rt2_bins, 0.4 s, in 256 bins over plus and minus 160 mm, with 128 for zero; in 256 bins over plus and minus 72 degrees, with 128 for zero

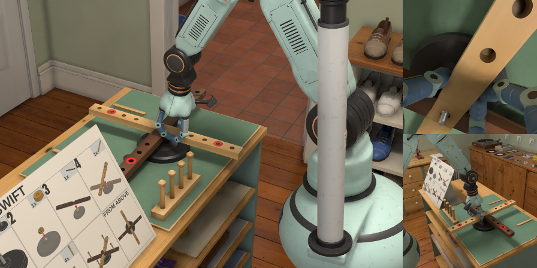R 432 -50 922, 14 -7 -99, -5 100 -7, 24, tips 0 -30 147, 7 14 141, -6 14 141. Base. Camera -315 1208 1863, 39 -74 -54, -88 -48 2

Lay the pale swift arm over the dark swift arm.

0 127 128 131 128 128 129 237 128 128 128 128 128 128 128 128 128 128 128 128
